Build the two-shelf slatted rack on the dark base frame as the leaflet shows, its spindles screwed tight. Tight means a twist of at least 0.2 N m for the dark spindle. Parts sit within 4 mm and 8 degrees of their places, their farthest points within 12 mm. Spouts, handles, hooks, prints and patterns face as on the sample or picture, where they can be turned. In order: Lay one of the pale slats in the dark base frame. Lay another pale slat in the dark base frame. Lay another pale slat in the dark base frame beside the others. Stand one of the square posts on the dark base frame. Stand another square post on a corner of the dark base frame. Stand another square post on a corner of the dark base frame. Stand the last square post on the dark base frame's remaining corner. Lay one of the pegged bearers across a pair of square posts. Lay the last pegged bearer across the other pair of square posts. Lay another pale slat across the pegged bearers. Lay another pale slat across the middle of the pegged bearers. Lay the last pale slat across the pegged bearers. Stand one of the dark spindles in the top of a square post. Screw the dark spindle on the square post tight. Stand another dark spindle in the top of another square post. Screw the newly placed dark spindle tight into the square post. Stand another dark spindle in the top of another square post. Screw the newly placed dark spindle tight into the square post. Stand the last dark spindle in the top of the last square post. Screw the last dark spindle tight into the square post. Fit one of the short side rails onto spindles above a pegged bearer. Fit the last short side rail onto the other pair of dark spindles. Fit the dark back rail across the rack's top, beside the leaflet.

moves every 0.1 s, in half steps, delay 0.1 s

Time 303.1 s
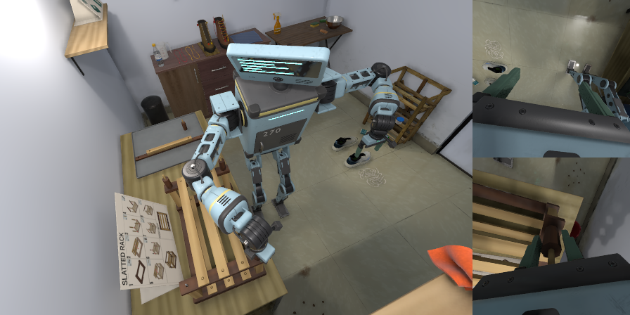C550 R499709307501600501580500439039e450662365 L654740441500600500404500471110e670670515

R500500500500388500500e500496500
R500500500500388500500
R500500500498404500486
R500502500498448500500
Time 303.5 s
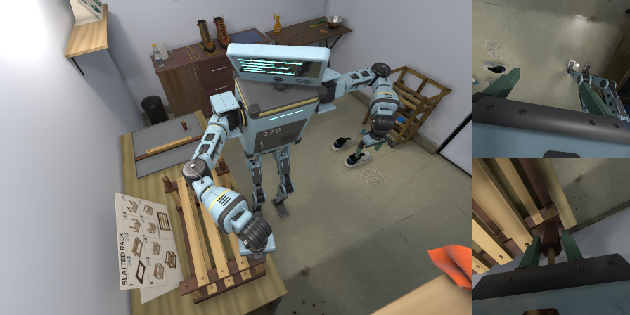C550 R499708307501600501598499517039e450662365 L654740441500600500404500471110e670670515

R500500500500484500500
hold
R500500500500518500500
R500500500500560500500
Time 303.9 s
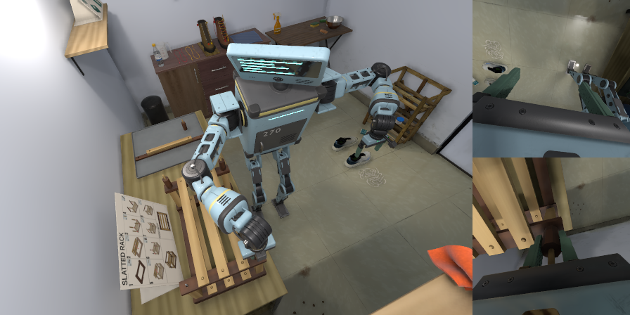C550 R499709307501600500595499530029e449662365 L654740441500600500404500471110e670670515

R500500500500598500500e502496500
R500500500500612500500
R500500500500614500500
R500500500500612500500e500498498
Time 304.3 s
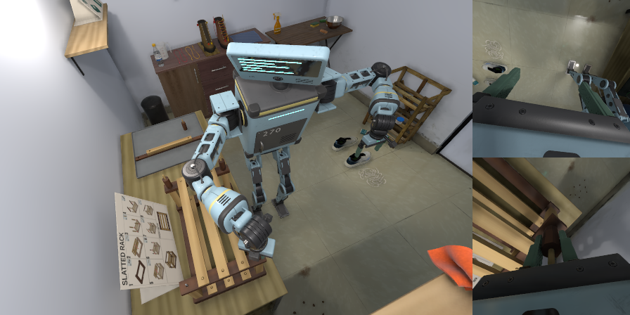C550 R500709307501600500592499461029e449662365 L654740441500600500404500471110e670670515

R498500500500612500500
R498500500502614500500
R498500500502614500500
R500500500500612500500e502496500
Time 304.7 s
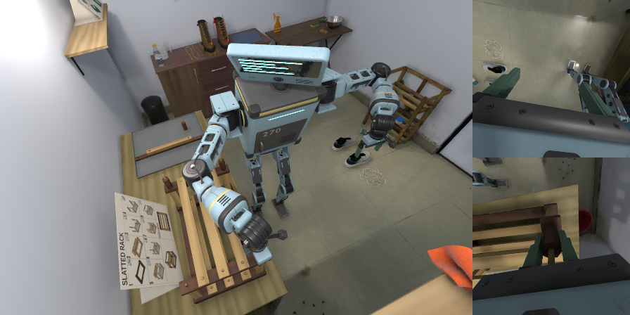C550 R500709306501600500521500402029e449663365 L654740441500600500404500471110e670670515

R500500502500612500500
R500500502502612500500
R500500502502614500500e502498500
R500500502500614500500
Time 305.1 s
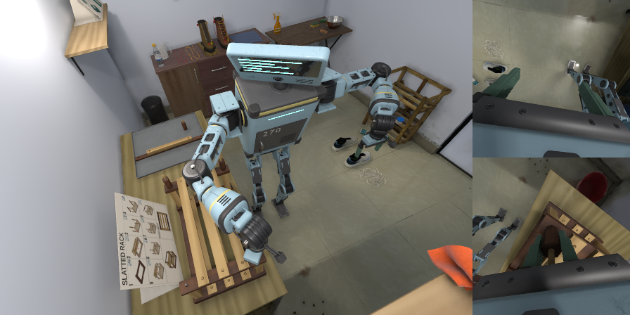C550 R499709306501600500450501413029e450662365 L654740441500600500404500471110e670670515

R500500502500614500500
R500500500502612498500
R500500500500612498500e500498498
R500500502500612500500
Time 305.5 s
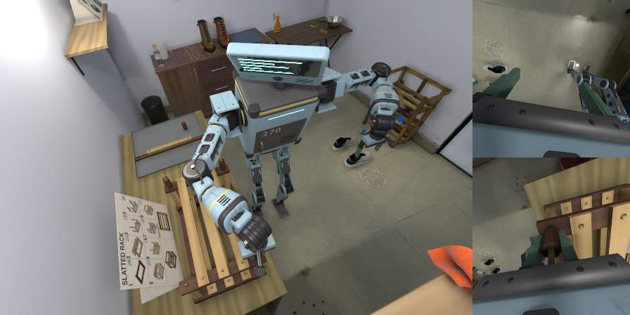C550 R499709306501600501402501480029e450663365 L654740441500600500404500471110e670670515

R500500502500614500500
R500500502500614500500
R500500500500614498500e500496500
R500500500500612498500
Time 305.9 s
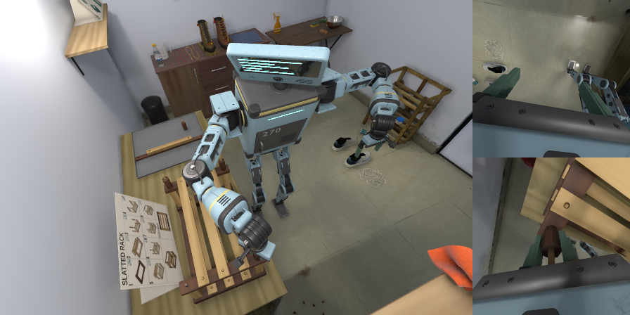C550 R499709306501600500420501560029e449663365 L654740441500600500404500471110e670670515

R500500500500612500500
R500500500500614500500
R500500500500614500500e498498500
R500500500500612500500
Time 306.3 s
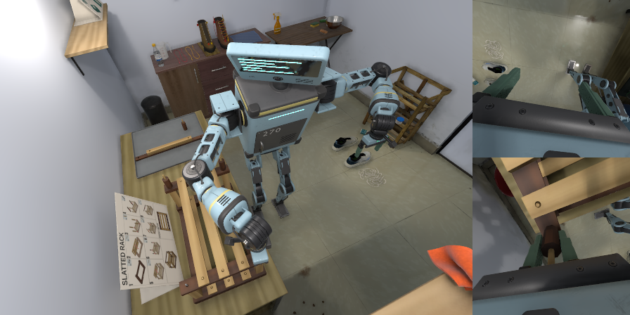C550 R499709307501600500502500600029e449663365 L654740441500600500404500471110e670670515

R500500500500596500500
R500500500500552500500
R500500500500516500500
hold
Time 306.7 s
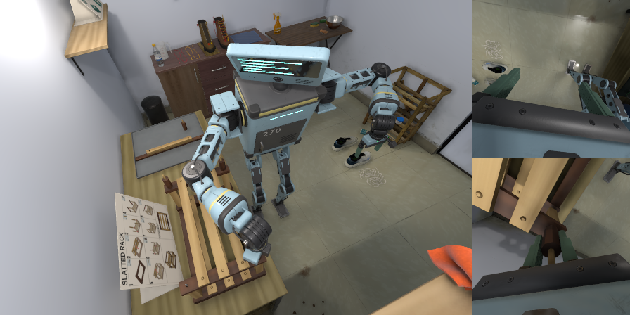C550 R499709307501600500545499589029e449663365 L654740441500600500404500471110e670670515

hold
R500500500500500500510
R500500500500500500509
hold
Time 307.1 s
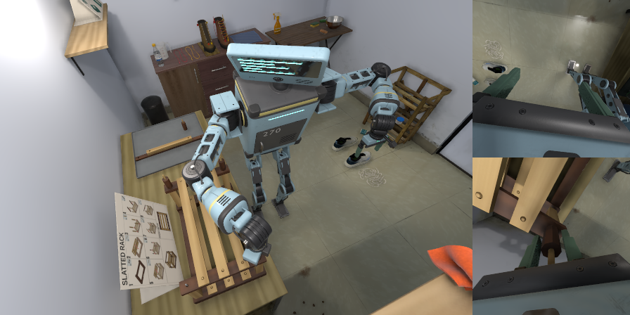C550 R499709307501600500545499589038e449663365 L654740441500600500404500471110e670670515

hold
R500500500500482500500
R500500500500438500500
R500500500500404500500e500494500
R500500500500390500500
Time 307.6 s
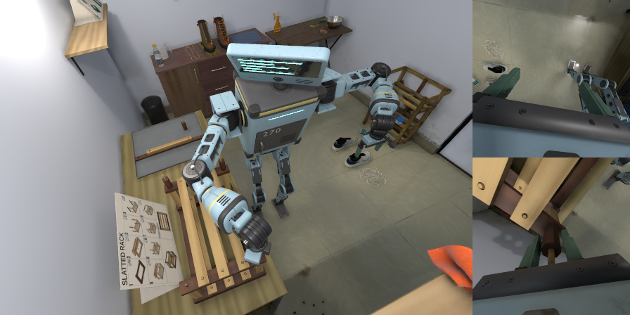C550 R499709307501600500526499597038e449663365 L654740441500600500404500471110e670670515

R500498500500386500500
R500500500500388502500
R500500500500388500500e502496500
R500500500500388500500
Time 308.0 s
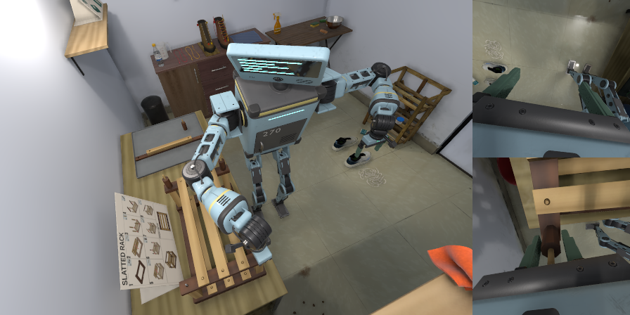C550 R499709307501600500446500584038e449663365 L654740441500600500404500471110e670670515

R500500500500388500500
R500504500500386500500
R500500500500386500500e500494500
R500498500500386502500
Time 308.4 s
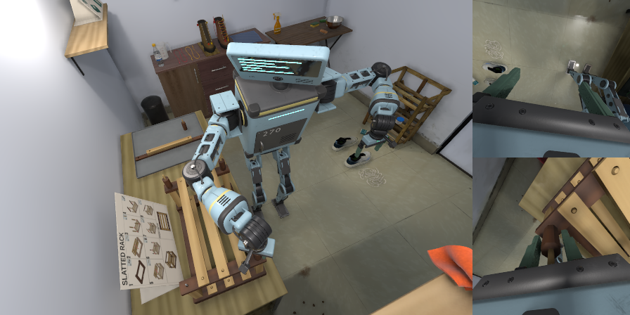C550 R499709307502600501401501516038e450663365 L654740441500600500404500471110e670670515

R500498500500388500500
R500502500500388500500
R500500500500388500500e498496500
R500500500500386500500
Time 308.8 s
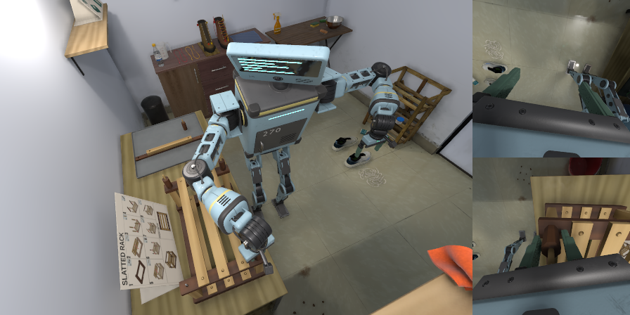C550 R499709307501600501423501437038e450663365 L654740441500600500404500471110e670670515

R500500500500386500500
R500498500498386500500
R500500500498388500500e498496502
R500500500500388500500
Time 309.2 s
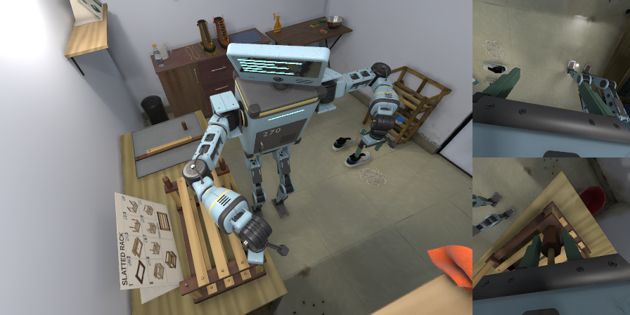C550 R499709307501600501497501400038e450663365 L654740441500600500404500471110e670670515

R500498500500386502500
R500502500500386502500
R500500500500388500500e498496500
R500500500500388500500
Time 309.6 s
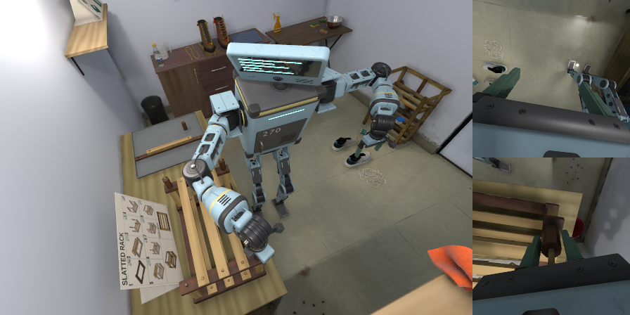C550 R499709307501600501573500431038e450662365 L654740441500600500404500471110e670670515

R500500500500386500500
R500500500500386500500
R500500500500404500487e498496502
R500500500500448500500
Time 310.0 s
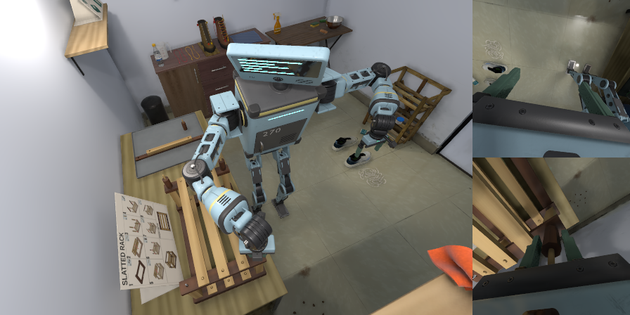C550 R499709307501600501600499509038e450662365 L654740441500600500404500471110e670670515

hold
hold
R500500500500518500500
R500500500500560500500
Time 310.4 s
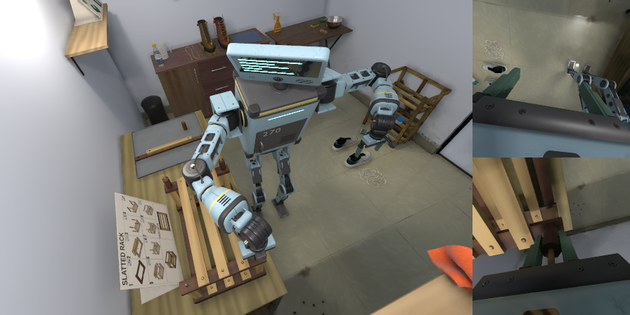C550 R499709307501600501595499530029e449662365 L654740441500600500404500471110e670670515

R500500500500596500500
R500500500500610500500e500498500
R500500500500614500500
R500500500500614500500
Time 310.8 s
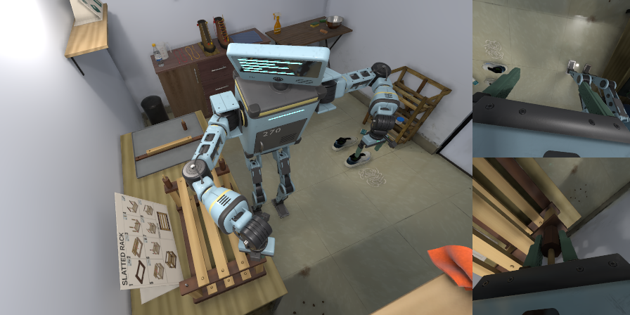C550 R500709307501600501596499471029e449662365 L654740441500600500404500471110e670670515

R498500500500614500500e500498500
R498500500500614500500
R498500500500614500500
R500500500500612500500
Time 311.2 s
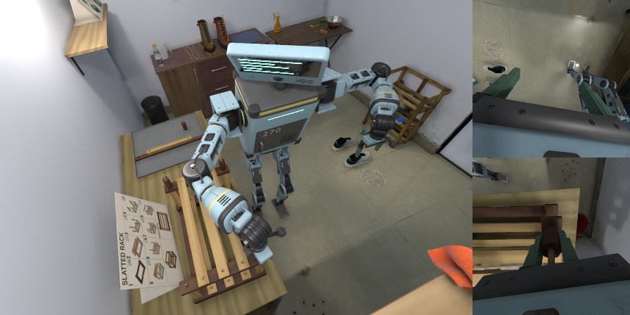C550 R500709307501600500542500409029e449662365 L654740441500600500404500471110e670670515

R500500500502612500500e502496500
R500500500502614500500
R500500502502614500500
R500500502502612500500
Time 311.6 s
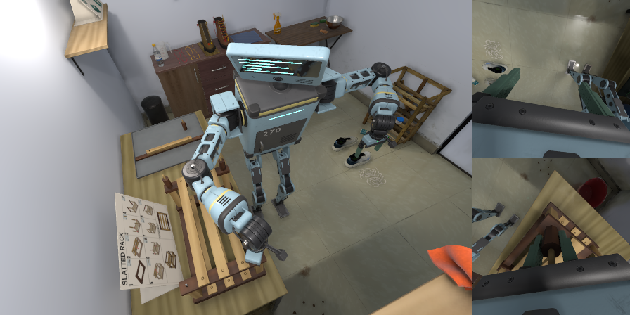C550 R500709306501600500460501409029e449662365 L654740441500600500404500471110e670670515

R500500502502614500500e500496500
R500500502502614500500
R500500502502612500500
R500500502500612500500
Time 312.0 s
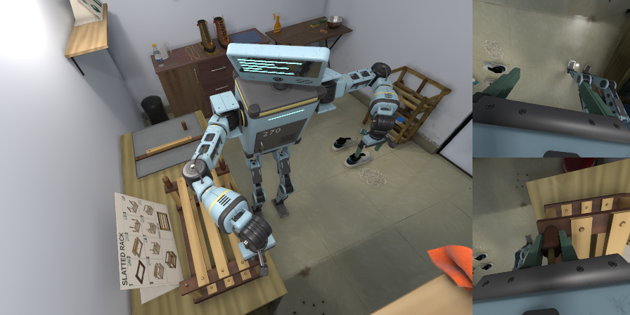C550 R499709306501600500405501470029e449662365 L654740441500600500404500471110e670670515

R500500502500612500500e500498500
R500500500500614498500
R500500500500614498500
R500500500500614500500e500498500
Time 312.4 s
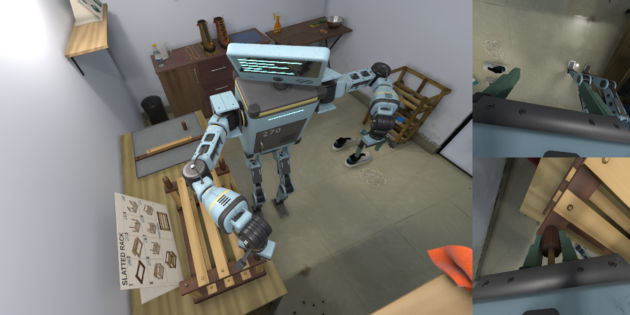C550 R499709306501600500414501551029e449663365 L654740441500600500404500471110e670670515

R500500500500612500500
R500500500500612500500
R500500500500614500500
R500500500500614500500e500498500
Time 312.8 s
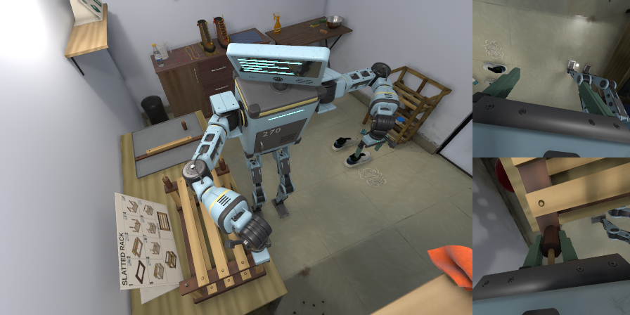C550 R499709307501600500481500598029e449663365 L654740441500600500404500471110e670670515

R500500500500596500500
R500500500500552500500
R500500500500516500500
hold
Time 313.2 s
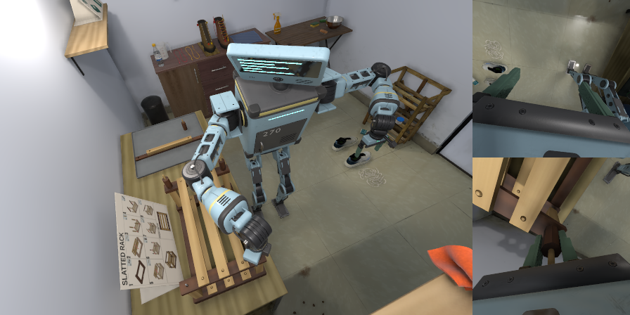C550 R499709307501600500544499590029e449663365 L654740441500600500404500471110e670670515

hold
R500500500500500500510
R500500500500500500509
hold
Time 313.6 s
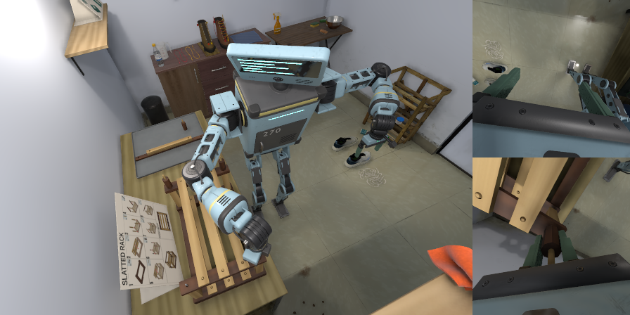C550 R499709307501600500545499589036e449663365 L654740441500600500404500471110e670670515

hold
R500500500500482500500
R500500500500438500500
R500500500500402500500
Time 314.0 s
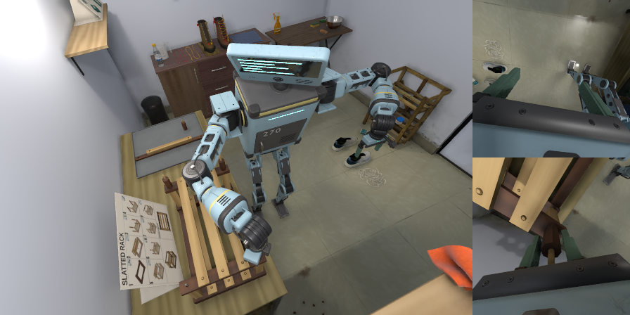C550 R499709307501600500535499594038e449663365 L654740441500600500404500471110e670670515

R500500500500390500500e502494500
R500500500500388500500
R500498500500388500500
R500504500500386502500
